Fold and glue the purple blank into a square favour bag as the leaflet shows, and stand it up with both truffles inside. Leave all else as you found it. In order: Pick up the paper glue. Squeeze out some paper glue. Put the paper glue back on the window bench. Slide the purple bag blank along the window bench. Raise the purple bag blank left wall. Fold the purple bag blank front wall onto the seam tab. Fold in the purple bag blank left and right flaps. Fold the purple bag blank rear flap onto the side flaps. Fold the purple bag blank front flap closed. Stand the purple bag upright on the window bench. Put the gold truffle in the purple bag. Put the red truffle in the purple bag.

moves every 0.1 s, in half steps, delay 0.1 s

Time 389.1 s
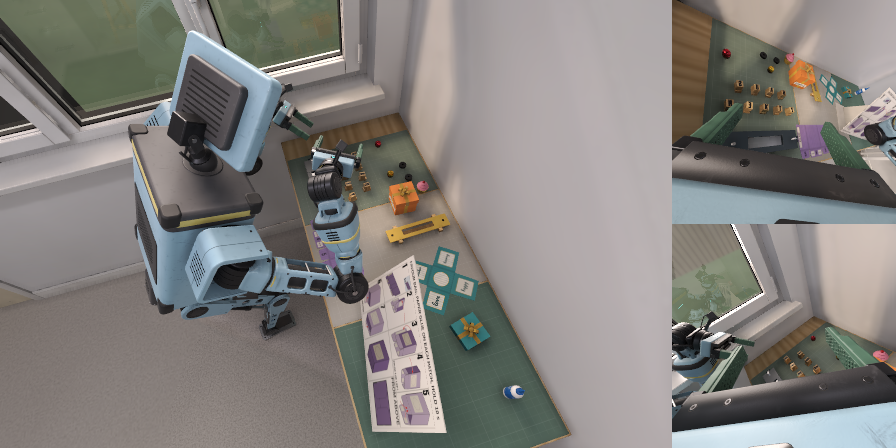C560 R491692428518529594597512478110e493742336 L461729474579555472496459409110e390769478

hold
B500499500
B499497500
B497495500
B495492500
B494489500
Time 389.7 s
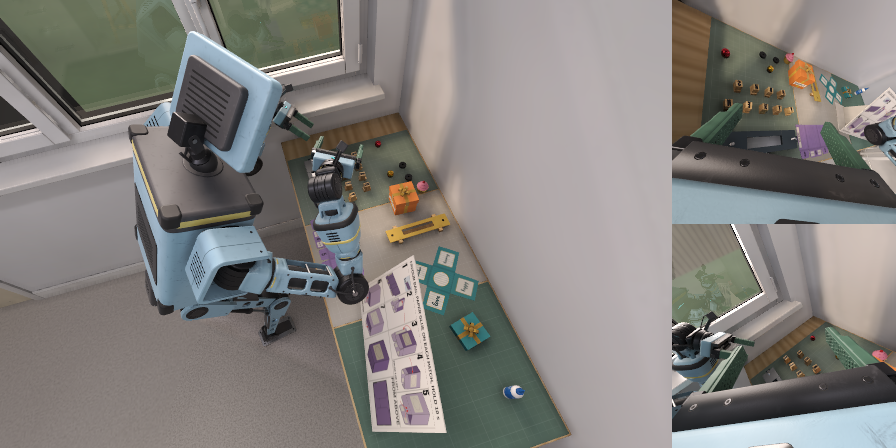C560 R491692426518529594597512478110e493742333 L461729472579555472496459409110e390769476

B493486501
B492483501
B491481500
B489479500
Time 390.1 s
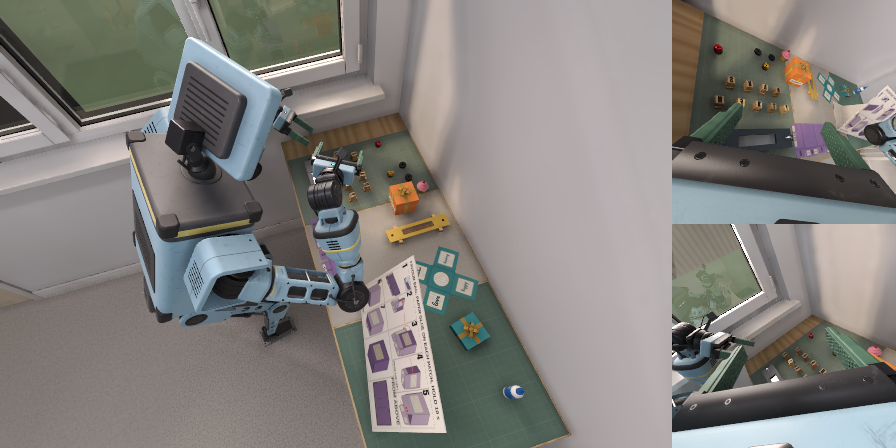C560 R491692419518529594597512478110e494742326 L461729465579555472496459409110e391769468

B488476501
B487474501
B486472500
B485470500
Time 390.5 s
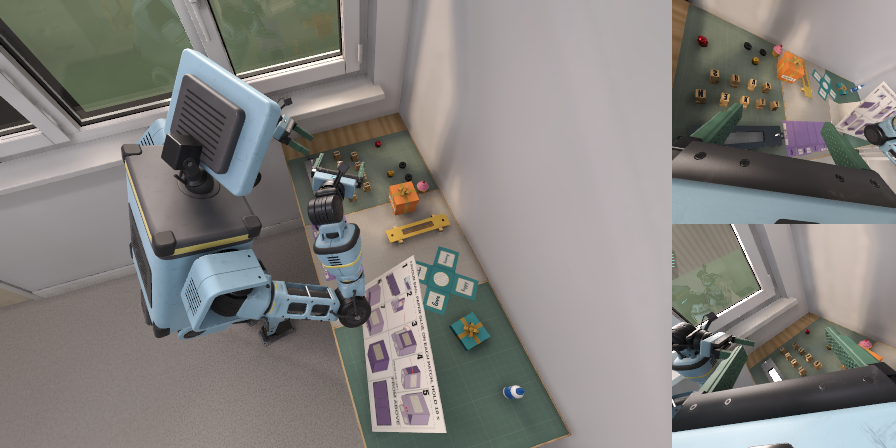C560 R492692407518529594597512478110e495742313 L462729453579555472496459409110e391769455

B484469501
B483467501
B483466501
B482464501
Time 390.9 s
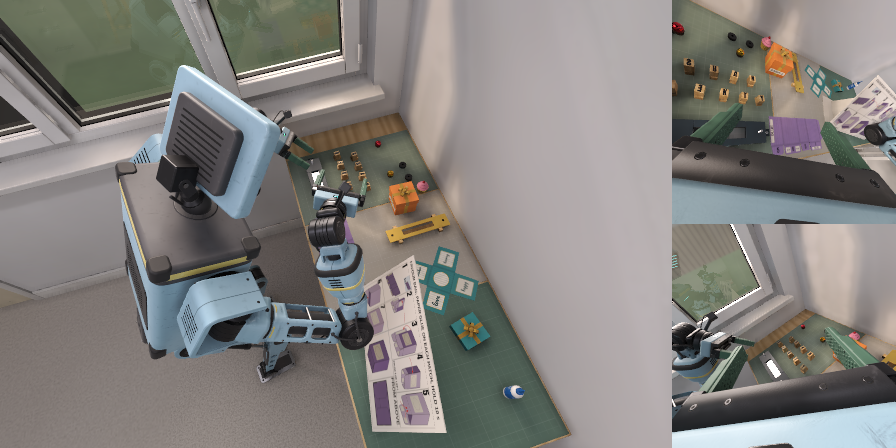C560 R493692392517529594597512478110e496742297 L462729438579555472496459409110e392769439

B481463501
B481462501
B481462501
B480461500
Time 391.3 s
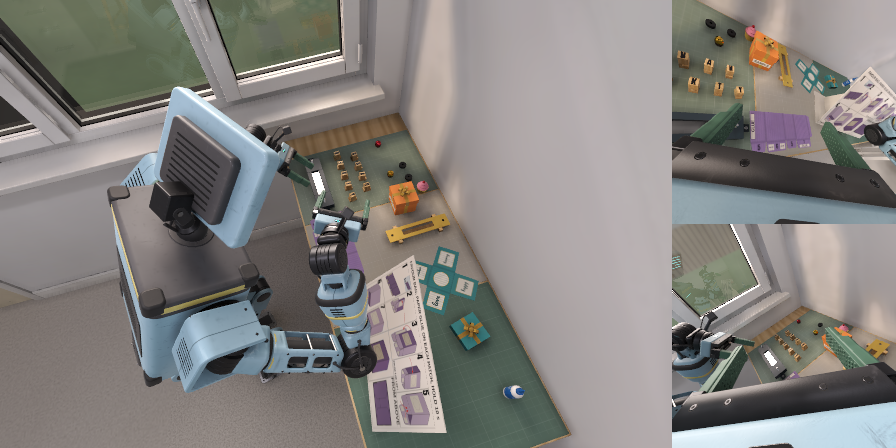C560 R494692374517529594597512479110e497742279 L463729420579555472497459409110e393769421

B480461500
B480460501
B480460501
B481461501
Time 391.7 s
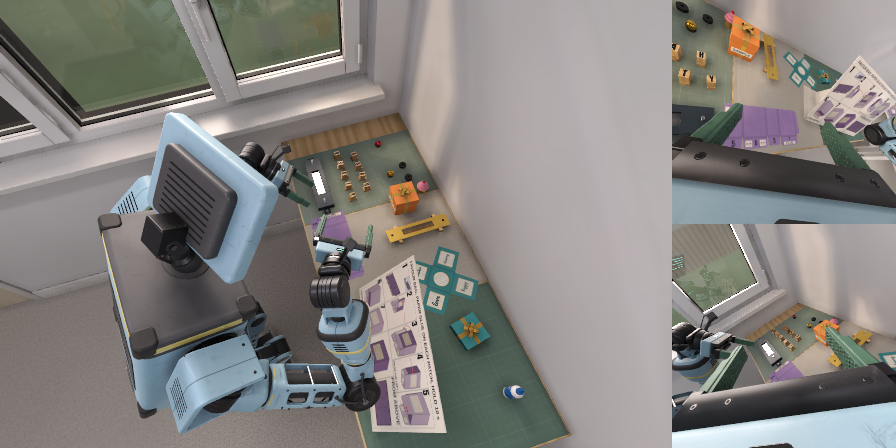C560 R495692355517529594597512479110e498742260 L464729400579555472497459409110e394769401

B481462501
B481462501
B481463501
B481463501
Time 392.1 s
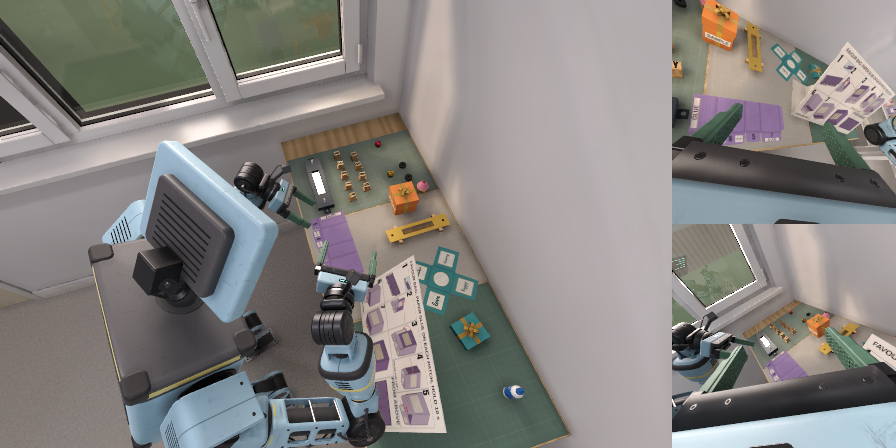C560 R496692336517529594597512479110e500742242 L465729382579555473497459409110e395769383

B482464501
B483467501
B484468500
B485470500
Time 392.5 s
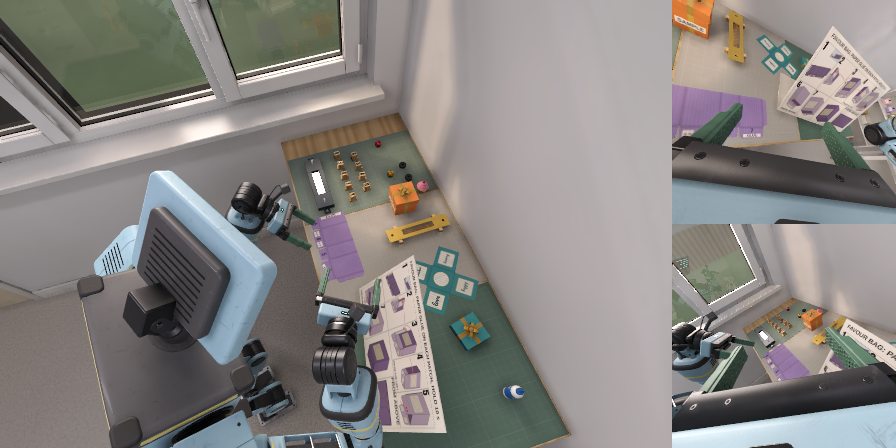C560 R497692319516529594597512479110e501742225 L466729365579555473497459409110e396769366

B486471501
B486473501
B487475501
B489478500
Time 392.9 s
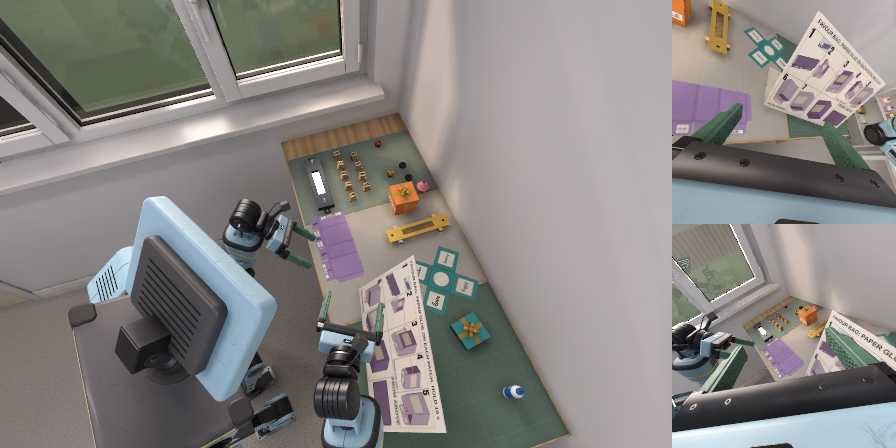C560 R498692305516529594597512480110e502742212 L467729351579555473497459409110e397769352

B490480500
B491483500
B493485501
B494488501
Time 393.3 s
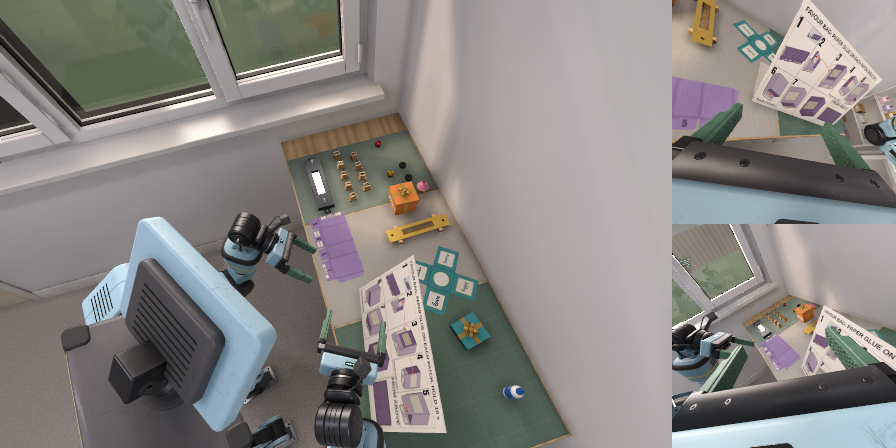C560 R499692296516529594597512480110e503742203 L468728342579555473497459409110e397769344

B495491500
B496493500
B498496500
B500498500
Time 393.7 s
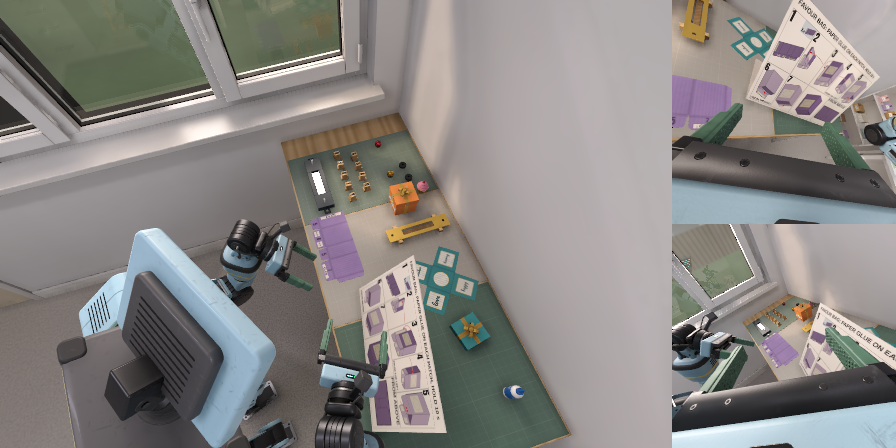C560 R499692292516529594597512480110e503742200 L468728337579555473498459409110e397769340

B502495502
B505489504
B509482507
B512475509
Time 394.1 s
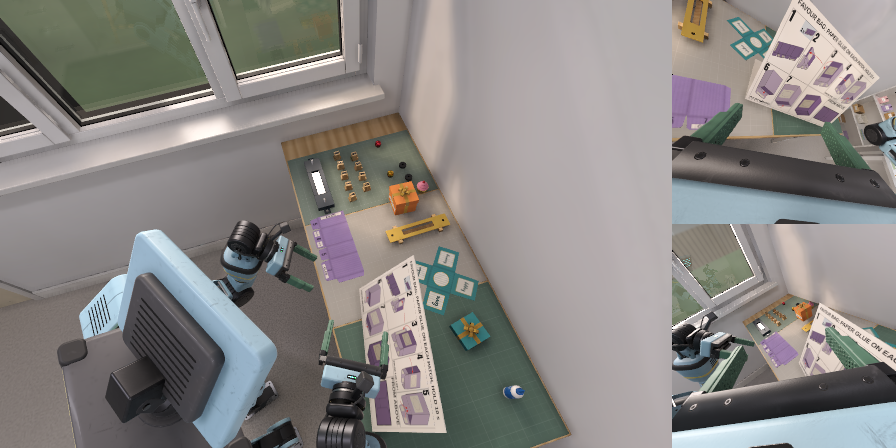C560 R501692291515529594597512480110e508742199 L470728337579555474498459409110e400769338

B514471512
B515468513
B515467513
B515468512
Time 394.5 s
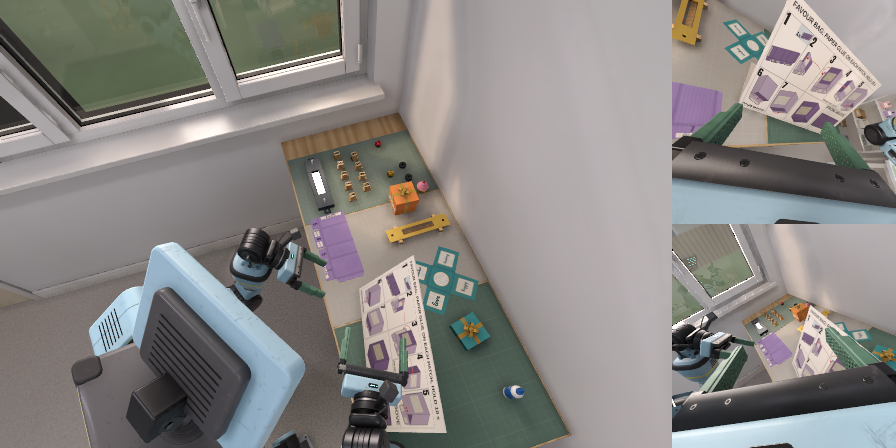C560 R512692288512529595598512484110e522742195 L479729332580555477502459409110e409769330

B514471511
B512476510
B509482508
B506488505
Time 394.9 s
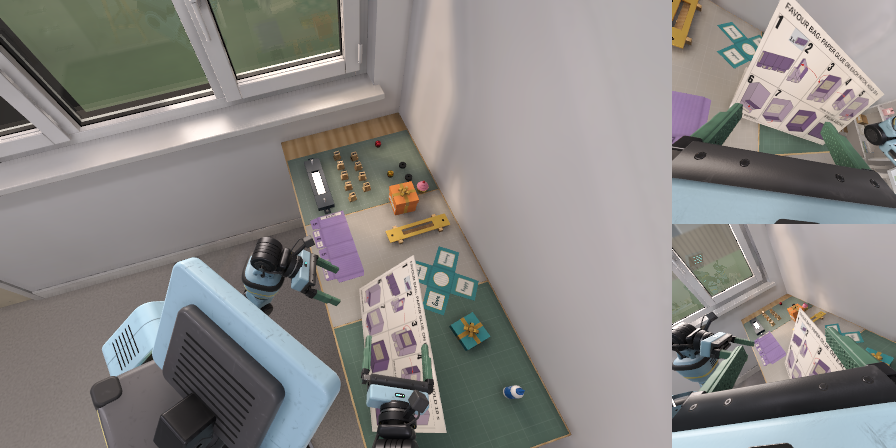C560 R522692284509529595598512487110e534742193 L487729327581555479505459409110e417769324

hold
hold
hold
hold
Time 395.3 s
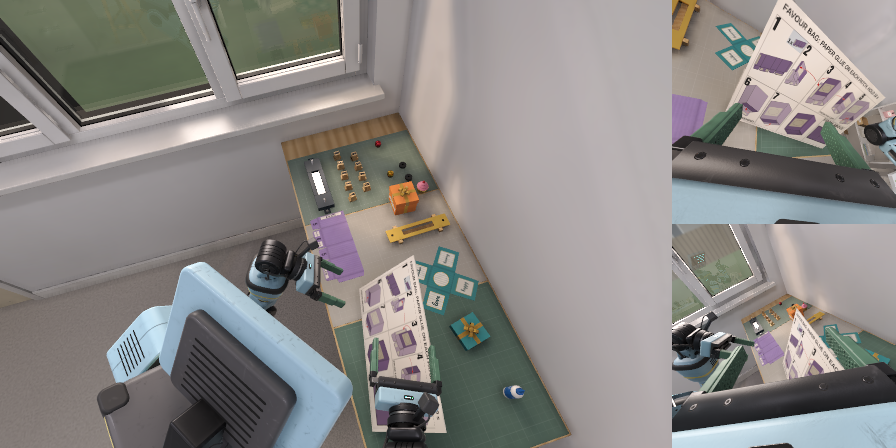C560 R523692284508529595599512488110e535742193 L488729327581555480505459409110e418769324

hold
hold
R499490499e501488496 L500490500e475486526
R497472500501500499500e503468491 L499472501501500499500e449460553
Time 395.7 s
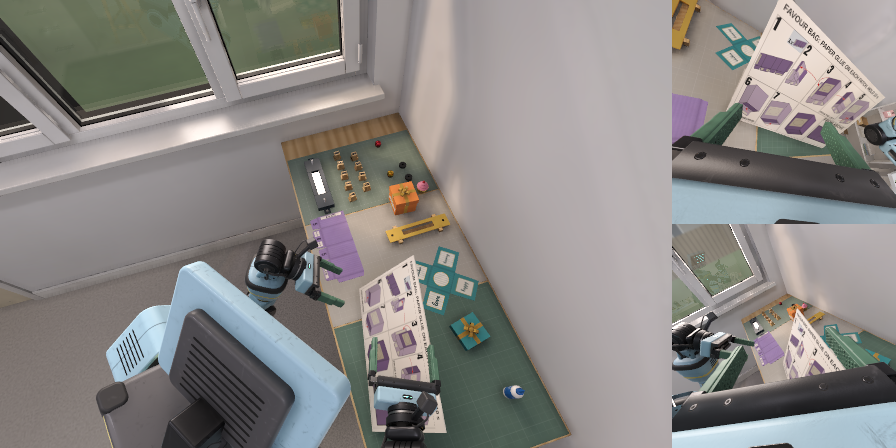C560 R523692284508529595599512488110e535741192 L489728327581555480505459409110e416768326

R497454500e501450490 L499454501e439438561
R499446499e500440492 L500444500e445426555
R500442497500500500500e498438490 L500442500501500499500e451422548
R499452499e493448487 L500452500e458432529
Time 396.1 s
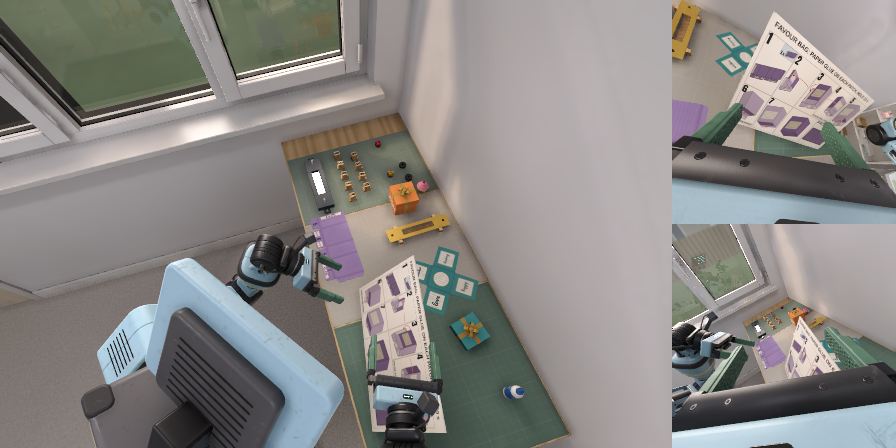C560 R523681284509528596599511488110e535728191 L489717327581555480505460409110e405752339

R497460500e490454485 L499460499e461438518
R500462500e488454483 L500460500e459434516
R501470501e484456479 L499466501e455434515
R503486503e478468474 L499486501499500501500e449442507
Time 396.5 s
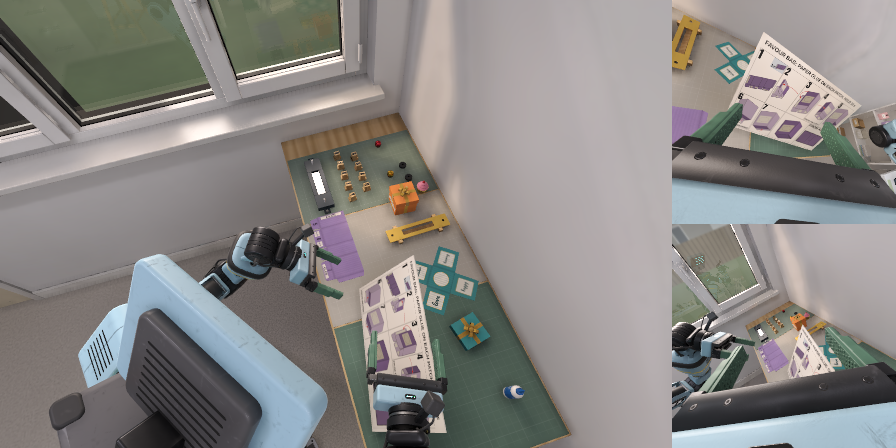C560 R522671284508528596599511488110e533718187 L488708327582554480505460408110e396738342

R506504503499500501500 L501504501497500503500e459464508
Le482488507
hold
hold
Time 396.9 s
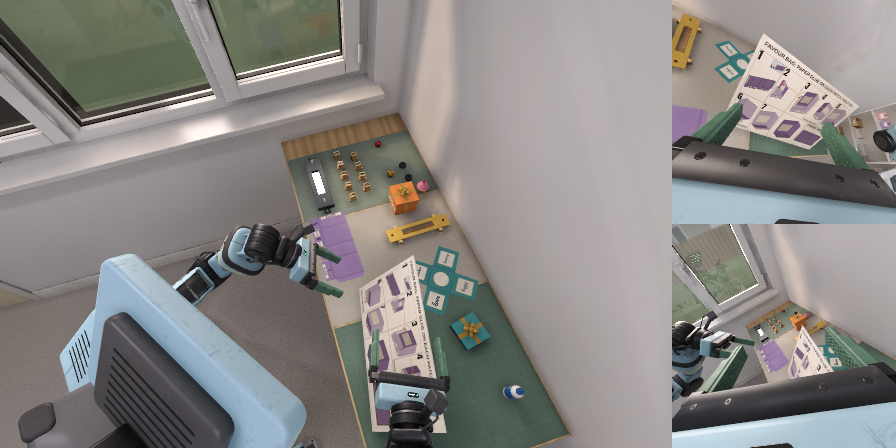C560 R523672284508529595598512488110e530717184 L489708327581555480505459409110e391733344

R497494500500500500500
R507506501497502500460 L500496497500502497460
R545536508487508505460 L505494486500510492460
R581566511478516509460 L511492474498520487460
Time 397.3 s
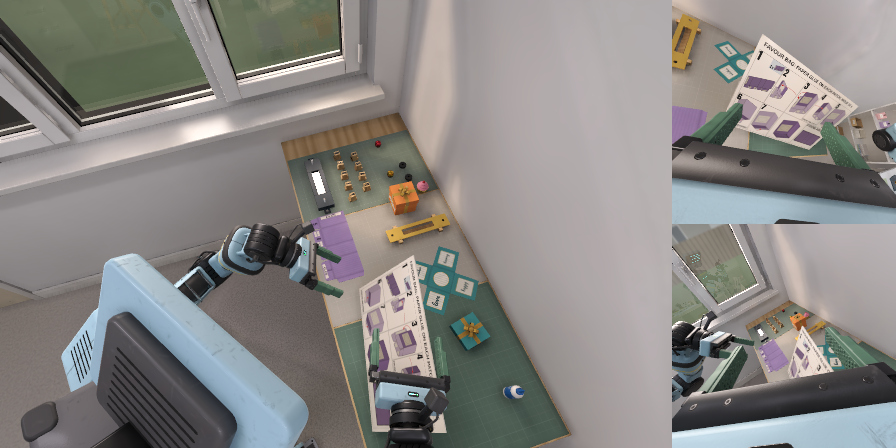C560 R525673284509531595598512486103e531717184 L489707326581554478503459409100e391734343

R595580511475518509460 L514488471498524484460
R596582506473518508470 L514486471497522483473
R595582497473520508500 L511486471495522482500
R592582488473520508500 L511484474497522480500
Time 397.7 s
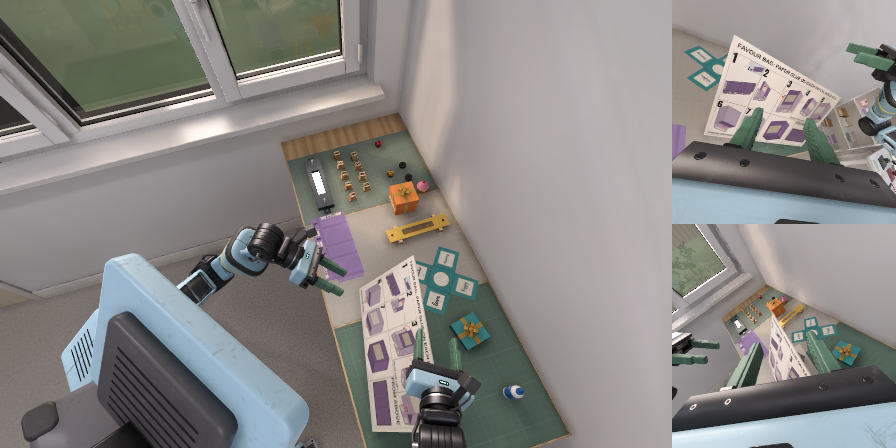C560 R546690286519549585594515471052e531716182 L491705320582544463483458411052e392737340

R590586481473520508500 L509484476497520480500
R589584474475520506500 L509482476495518479500
R587584464475520506500 L509480479495516476500
R583582457473520505500 L508478483495516476500
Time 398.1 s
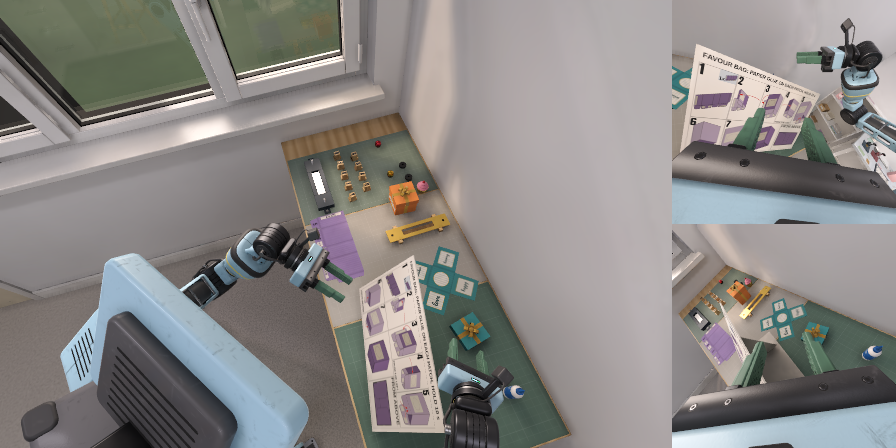C560 R566709281527566570588514454052e531715180 L493701315582529450463459416052e394740336

R580580449475520506500 L508478486495514476500
R578580442475520506500 L508476489494512475500
R574578435475520506500 L507476490492510473500
R571576432475520506500 L507474493492508473500
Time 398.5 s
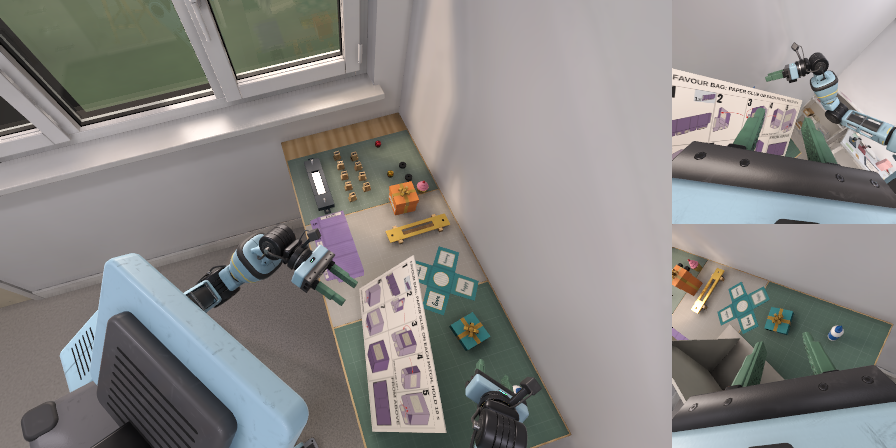C560 R583727269532579552579508439052e532714178 L495696312580511441448464422052e397744331

R567580434476518505500 L506474497492504473500
R558584445480516503500 L504474501492504473500
R542584474487510502500 L504476501492504473500
R527576498 L504476504491502475500
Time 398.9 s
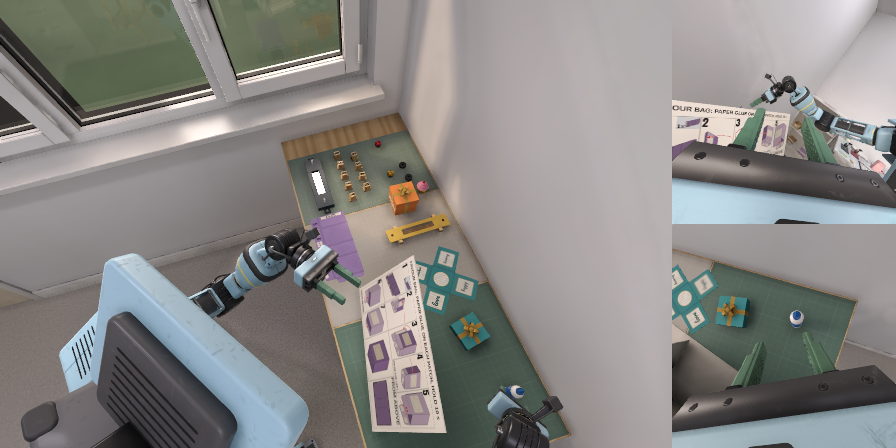C560 R597745256534587535570500429052e531715179 L496691311578491438438471427052e400747325

R510544507 L503488503494500486500
hold
L499498499
hold
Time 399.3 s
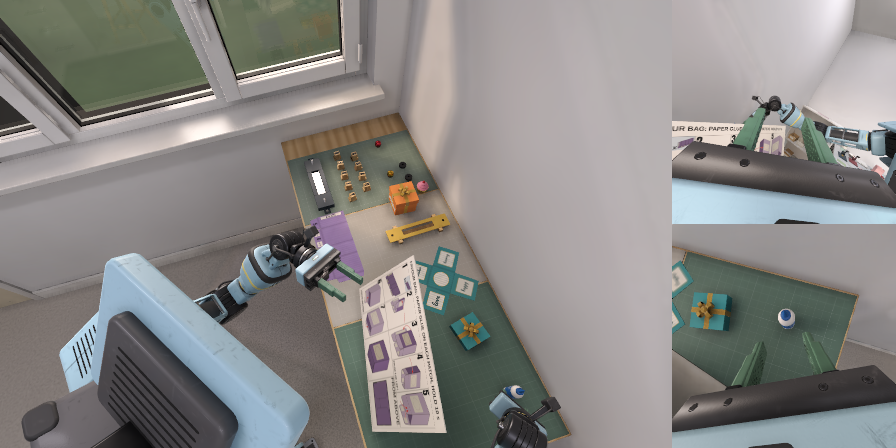C560 R599753257535588533570500429052e531717180 L497688312577482438436475428052e401748323

hold
R504506501
R526530514
R543558527
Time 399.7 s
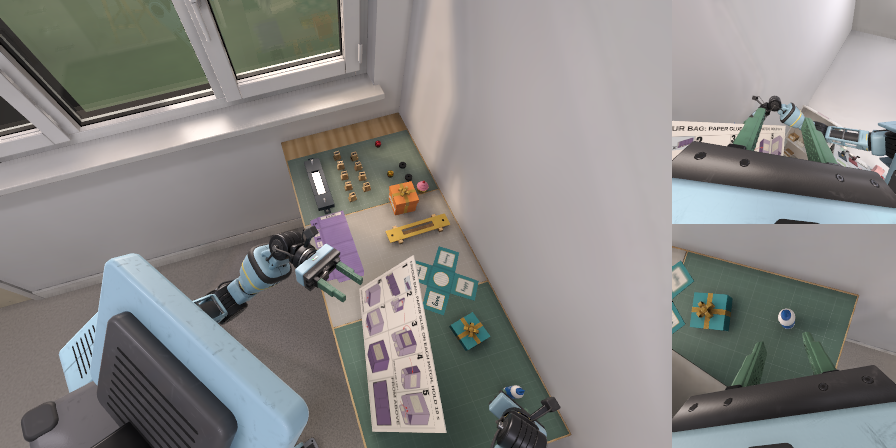C560 R600754257535588533570500428052e531717183 L497688312577483438436474428052e401748323

R540568530
R530564529
R522554524500500500500
R514542517
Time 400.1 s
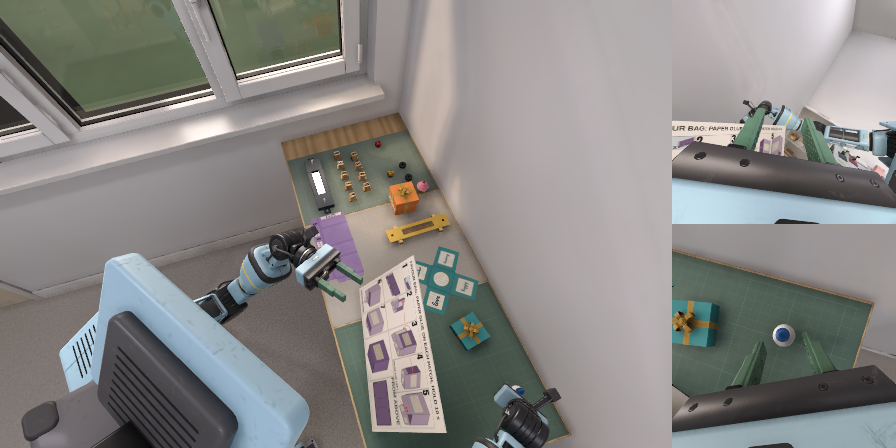C560 R608768264534588534570500428052e529715198 L497688312577483438436474428052e401748323

R510522510
hold
hold
hold
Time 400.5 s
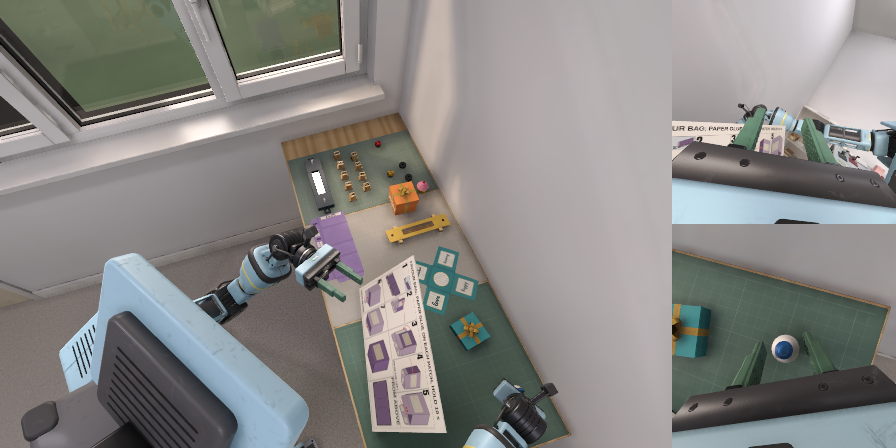C560 R610772265534588534570500428052e529714202 L497688312577483438436474428052e401748323

R500502500500500500476
hold
R500500500
hold
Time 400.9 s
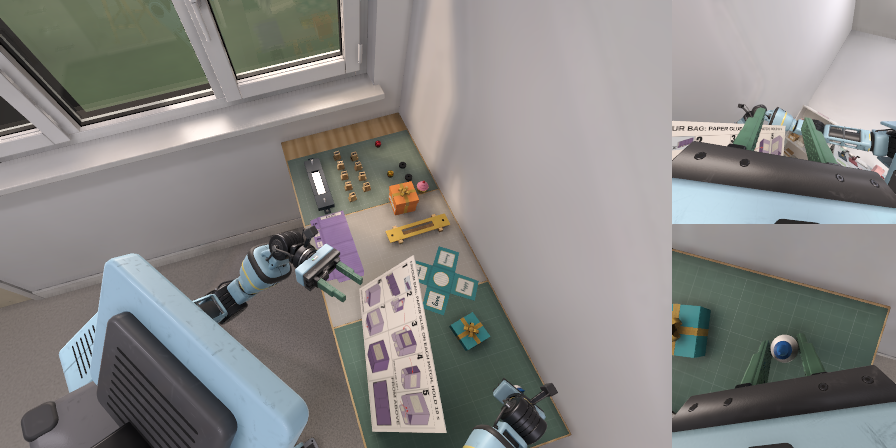C560 R610773265534588534570500428031e529714202 L497688312577483438436474428052e401748323

hold
R500498500500500500495
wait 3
R499464499 L503498497
R498426496 L504498496
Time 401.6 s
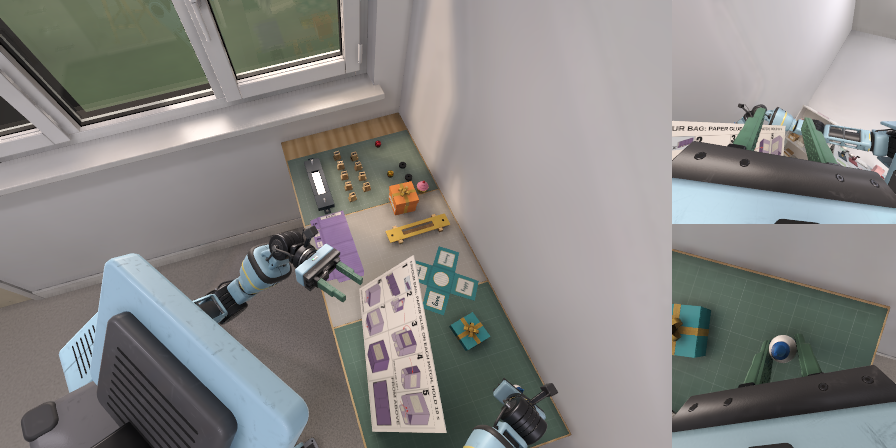C560 R610772265534588533570500428031e529714200 L497688312577483438436474428052e401748323

R498396496 L506498494
R496386496500500500500e516476474 L506500494
R491380497501500501500e515474478 L507498496
R483380500507502504500 L508498494
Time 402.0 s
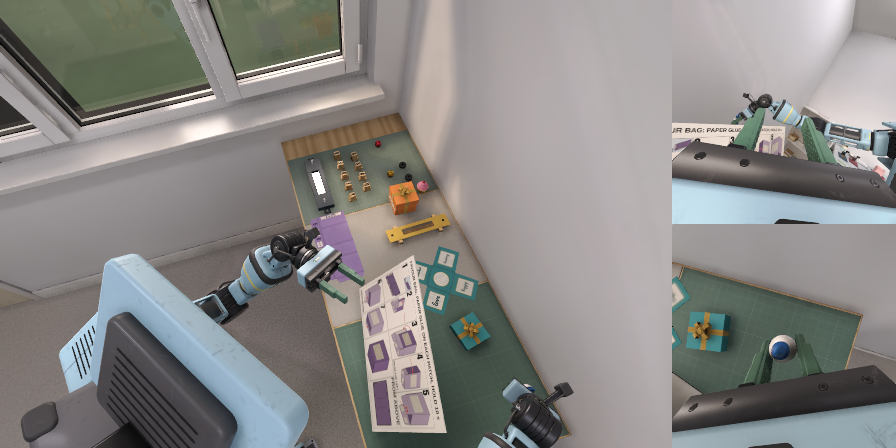C560 R609749264534588534570500429031e533709194 L498688310577483438436474428052e402748323

R463386509519504510500 L510500493e513502493
R444394518530506518500 L508498491
R426408526539508523500 L507498493
R412412532544508529500 L508496494
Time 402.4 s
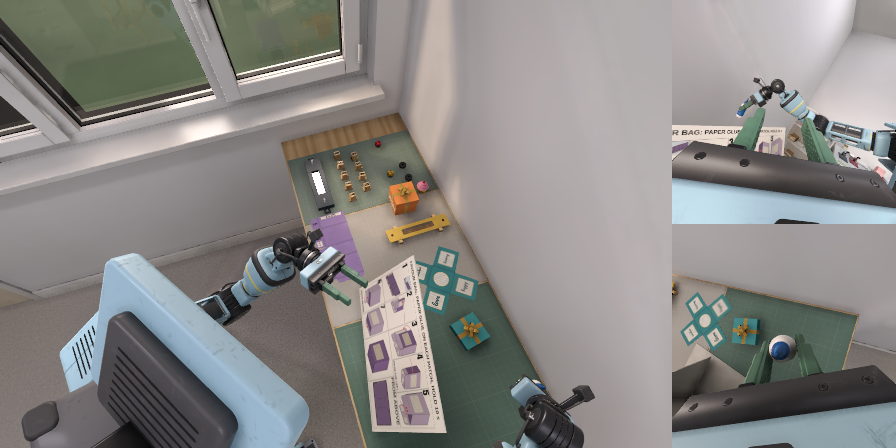C560 R599724267528584547567518428031e535707187 L500687309577483438436474428052e404748321

R402420533543506533500 L510498493
R397424535540504536500 L511498491
R395430538538504539500 L510498493
R393434539536502540500 L510498493
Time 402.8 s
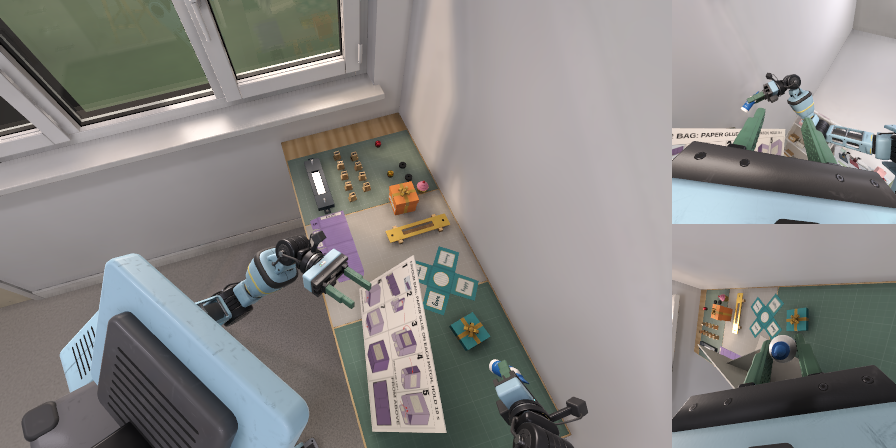C560 R578707274512570570555554436031e532713184 L502687307577483438436475428052e406748321

R388440542532498542500e479536524 L510498493
R386446543528496543500 L510498493
R385452545525496546500 L508498494
R384456546522494546500 L508498494
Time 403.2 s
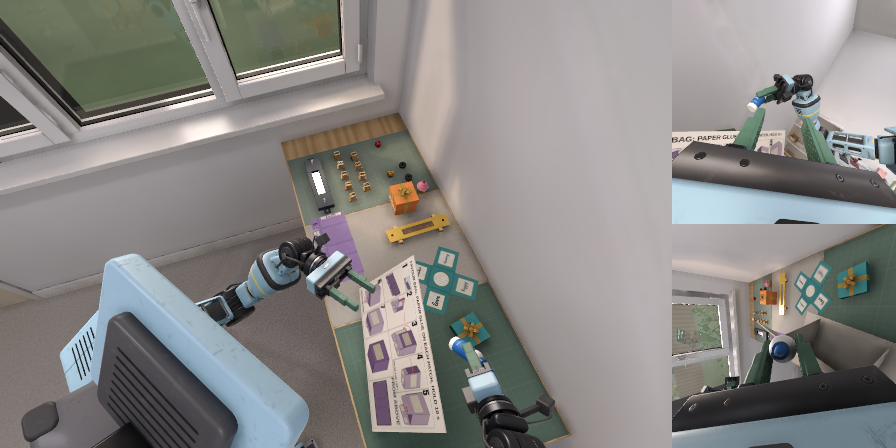C560 R553694283492553584534581452031e528721190 L504687306577483438436474428052e408747321

R382460545519490546500 L507498493
R383464543517488546500 L507498493
R395472538514490541500e460534548 L508498494
R412476532512492534500 L507498496
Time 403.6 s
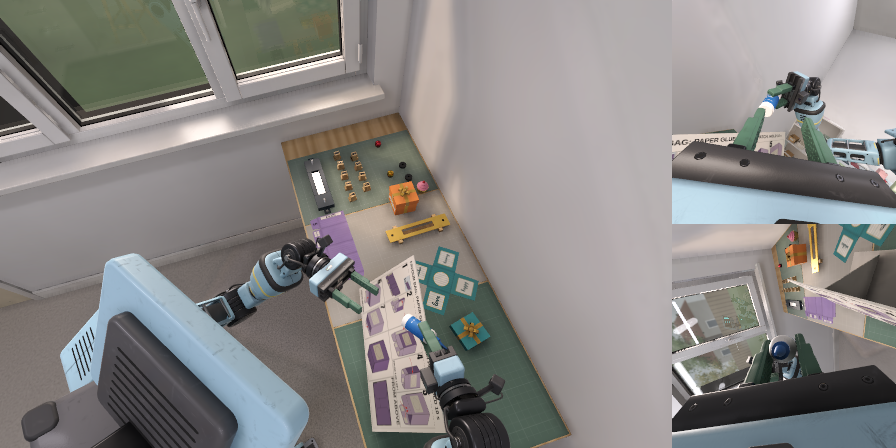C560 R528686293470535589507594466031e521728200 L506686304577483438436474428052e409747320

R449486518506494520500
R485496505 L501502499
hold
R501500499500500500500
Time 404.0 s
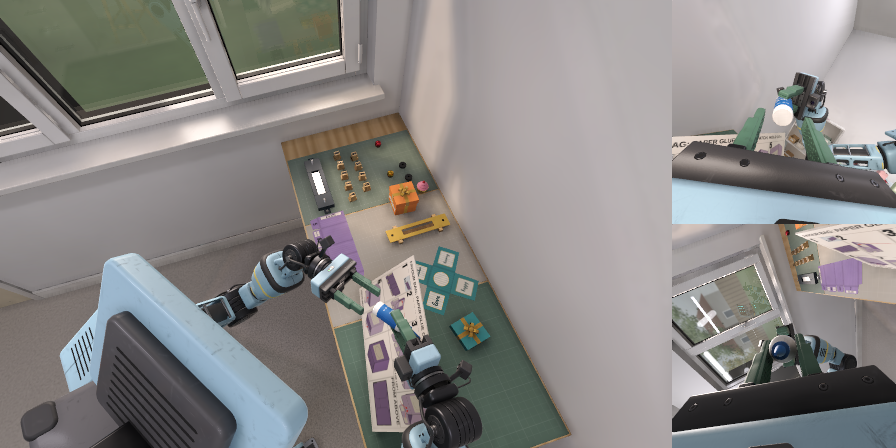C560 R519684296464527589496595469031e518730203 L506686304577483438436474428052e410747320

hold
R501500501
hold
hold
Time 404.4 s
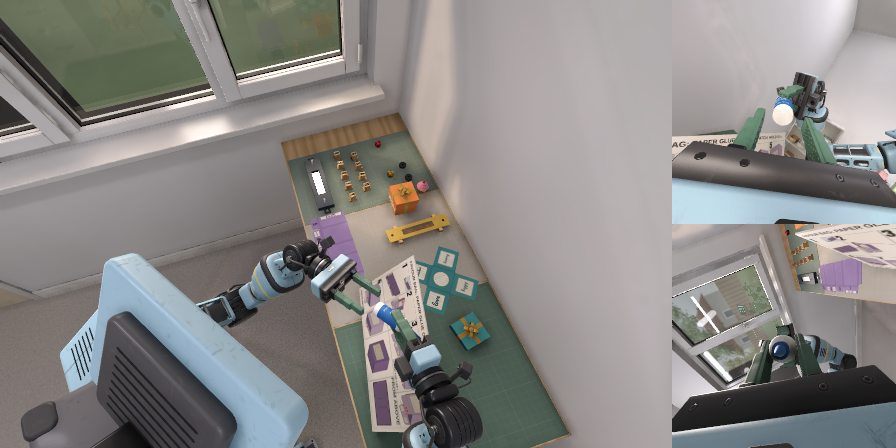C560 R519684296464527589496595469031e518730203 L506686304577483438436474428052e410747320

hold
L517498483
L536496465
L544494459
L543492464
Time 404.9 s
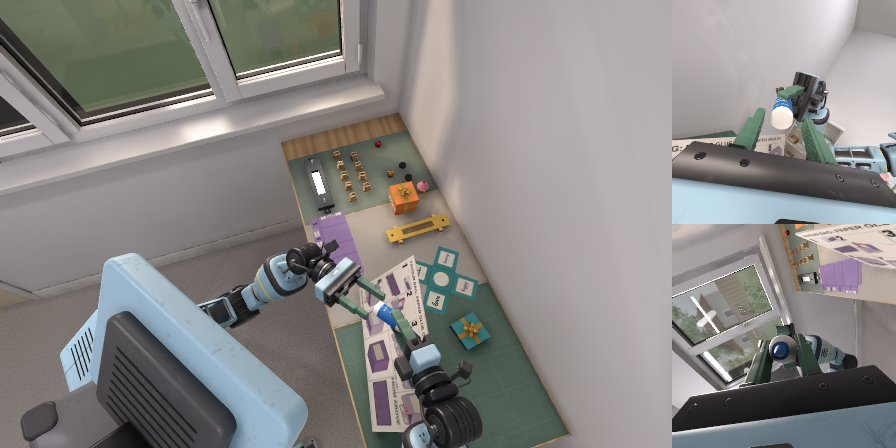C560 R519684296464528589496595469031e518730203 L511686299577483438436474428052e415746318

L536492471
L528494477
L517496486
hold
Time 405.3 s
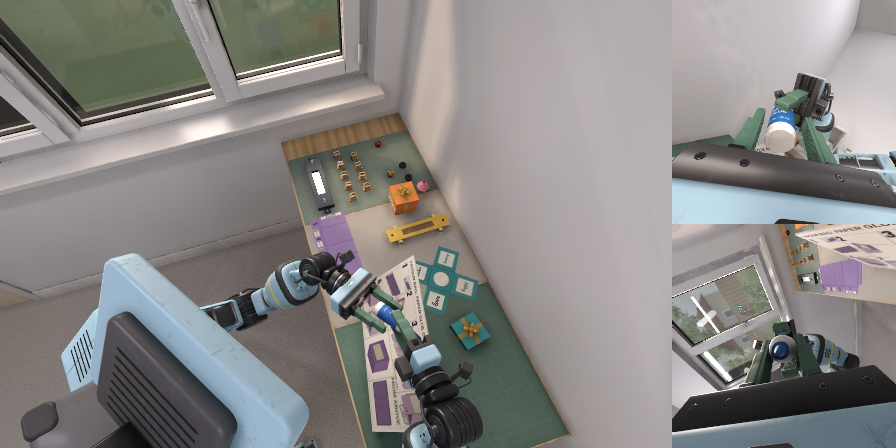C560 R519684296464528589496595469031e518730203 L519684293577483438436474428052e420744316

hold
hold
hold
L500500500500500500476
hold
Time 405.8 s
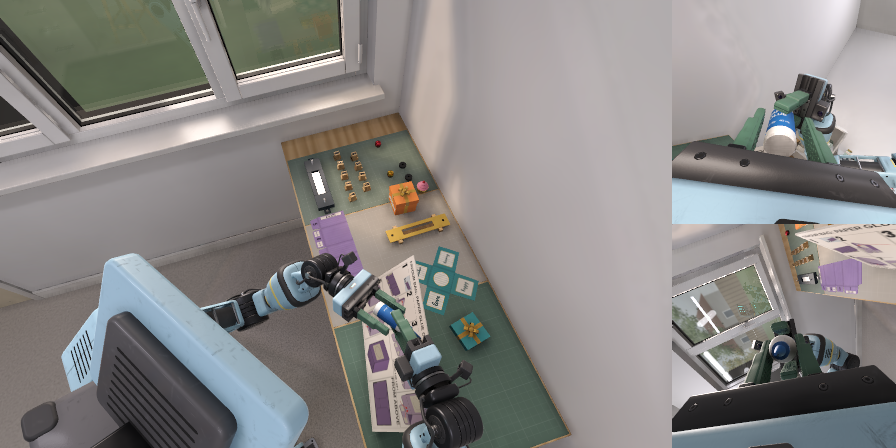C560 R519684296464527589496595469031e518730203 L519684292577483438436474428044e420744316

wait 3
L499500499500500500495
hold
hold
R501500501500502500521
hold
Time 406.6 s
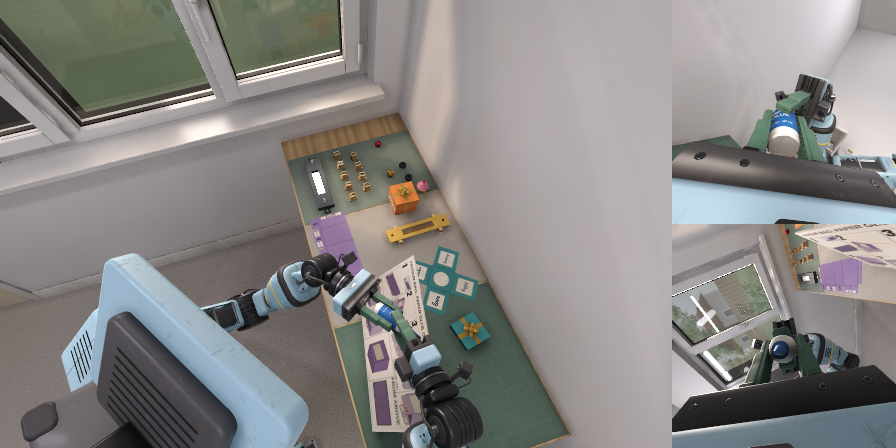C560 R519684296463528589496595469031e518730203 L519684293577483439436474427031e420744316

hold
hold
hold
hold
R511498491 L492500506e498504496
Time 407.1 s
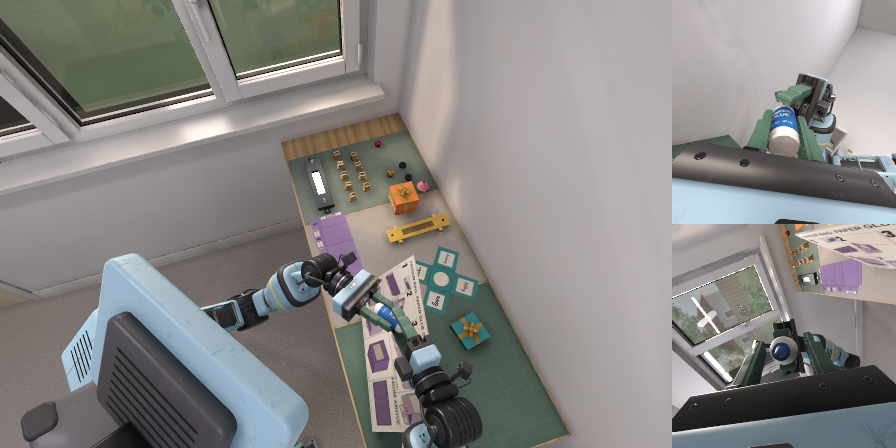C560 R519684296464527589496595469052e518730203 L519684293577483438436474428031e420744316

R524496481 L485502513
R535492472 L479504516
R543490467 L478506517
R553490459 L478506517
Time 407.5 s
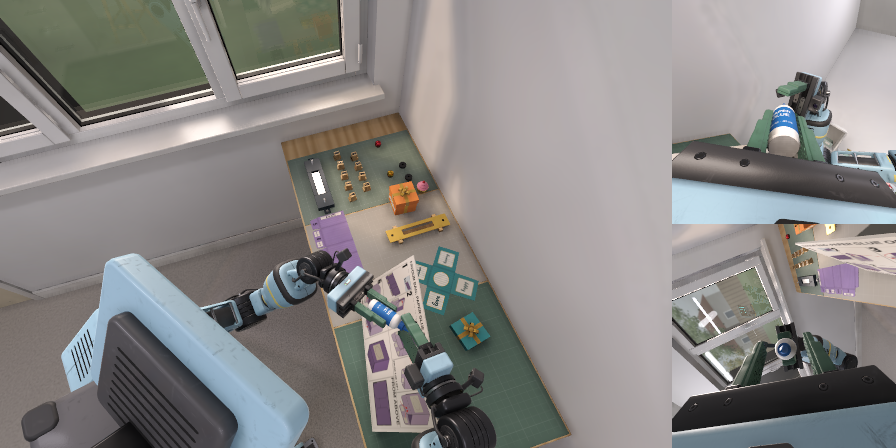C560 R526682290464527589496595469052e521728199 L515685296577483438436474427031e417746317

R556490456 L479508519502500504500
R543492467 L474534525506500525500
R528494480 L465562533511498549500
R518494487 L457576542514496561500
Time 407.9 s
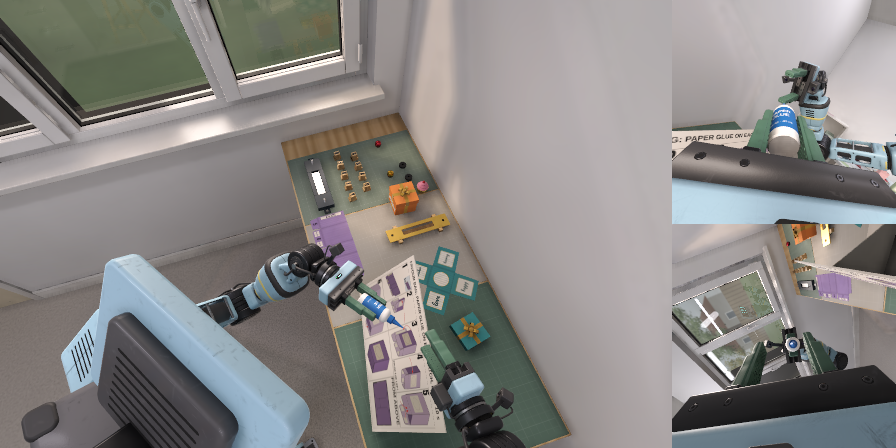C560 R535680283464527589496595470052e524725195 L509692301579500439442466426031e410744325

R518496487e503494500 L456580546515492562500
R518498487 L456584552515486562500
R518498487 L453586558515480562500e461470549
R515498487 L452586562514474558500
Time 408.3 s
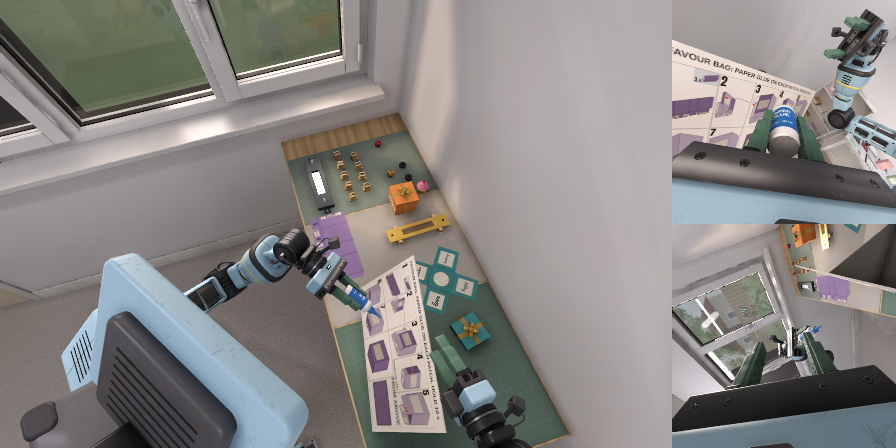C560 R539680280464527589496595470052e525724194 L499711312574543449469454417031e400737338

R514496488 L452586565515468553500
R513496490 L450584566517464549500
R511498491 L450584566517458546500
R511498491 L449582565516454544500
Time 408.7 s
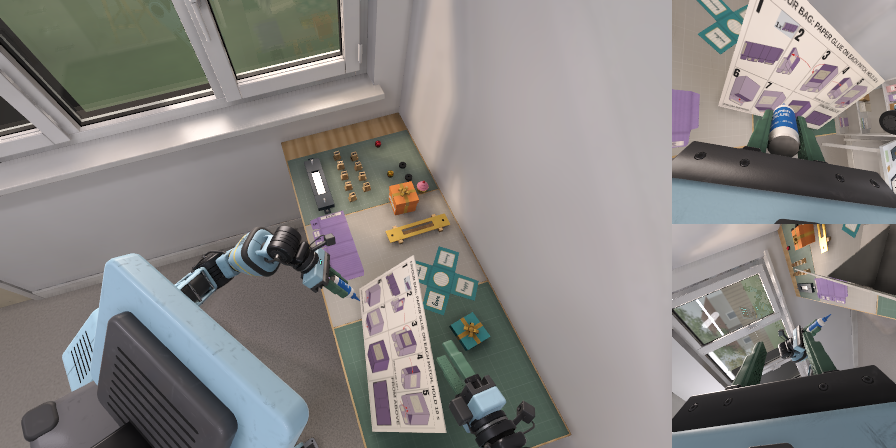C560 R542679278464527589496595470052e526723192 L489730327562574475510461409031e391733344

R511498491 L449578565518452539500
R511498491 L448572563520450534500
R510498493 L448568560523448531500
R508498494 L447568558523446528500
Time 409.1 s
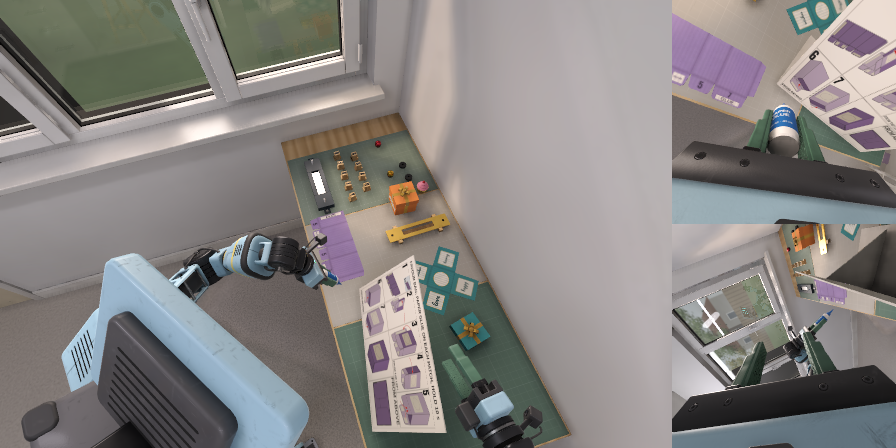C560 R544678276464527589496595470052e527722191 L477746341543590508552482417031e385732346

R508500494 L452568551522450524500e480484512
R508498494 L465568536516464515500e478478517
R508498494 L479566522509480508500e482494505
R507500496499498501500 L490560507503492503500
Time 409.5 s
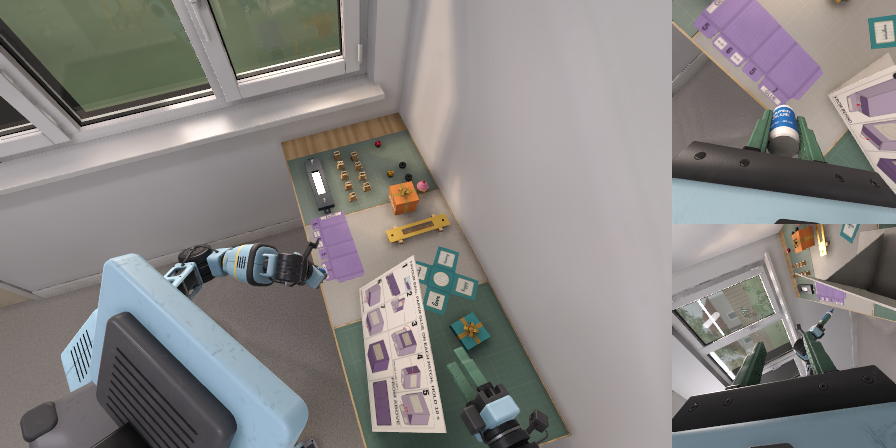C560 R546678274464527589496595470052e527722191 L469761349526592529575500433031e381730347

R506498494 L499544501
R503498497500500500500 L501522499
L501506499
hold
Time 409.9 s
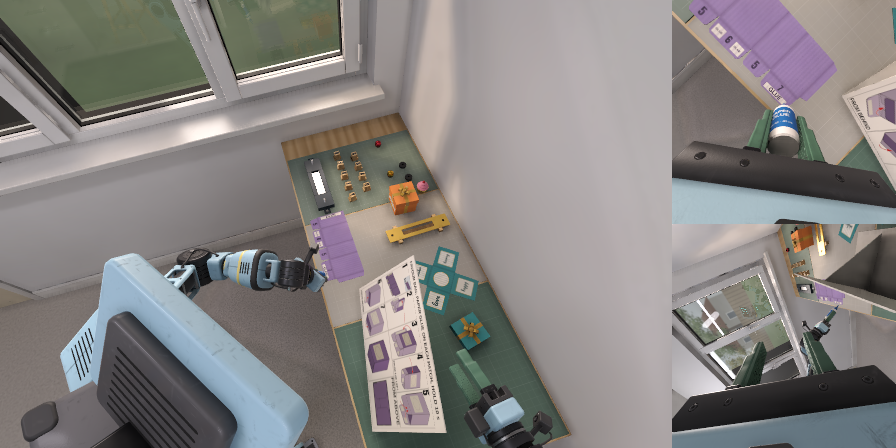C560 R547678274463527589496595469052e527721191 L469767350526592530575500434031e380731346

hold
L500500500
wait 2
L501508501
L503516503
L503514503
hold
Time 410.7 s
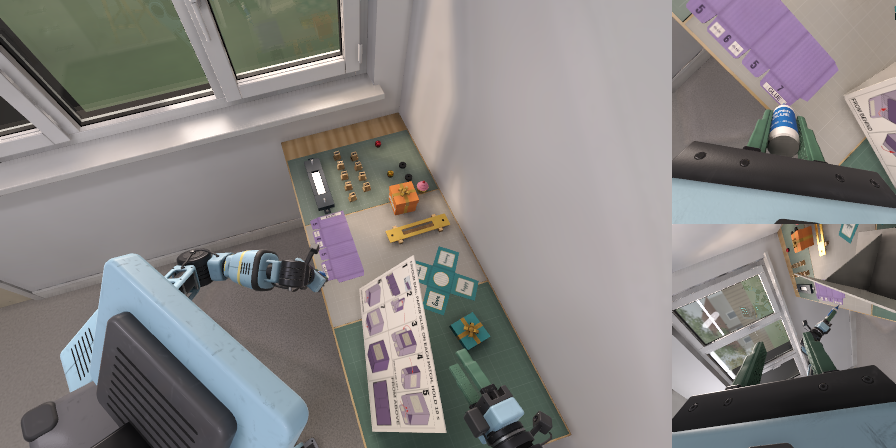C560 R547678274463527589496595469052e527721191 L470769350526592529575500434031e380732345

hold
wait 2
L500502500
L500504500
L500506500
